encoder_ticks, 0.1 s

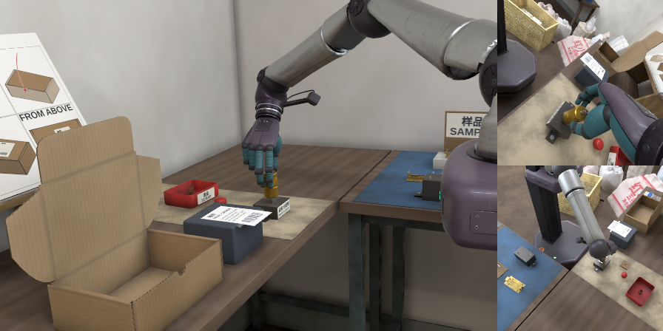R joints 43 73 16 43 12 89 -133, 556 -280 84, 0 0 -100, -9 100 0, 36, tips 14 21 125, 24 72 125, 6 72 125, -10 40 66, -22 39 60. Torso joints 674. Base. Camera 93 828 431, 41 -88 -25, -91 -41 -6
2537,2882,2233,2536,2187,3065,535,36,14,21,125,24,72,125,6,72,125,-10,40,66,-22,39,60,674,0,0,2048

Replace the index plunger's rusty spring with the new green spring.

2524,2897,2230,2504,2168,3100,510,35,14,22,124,24,72,125,6,73,125,-10,40,66,-22,39,60,674,0,0,2048
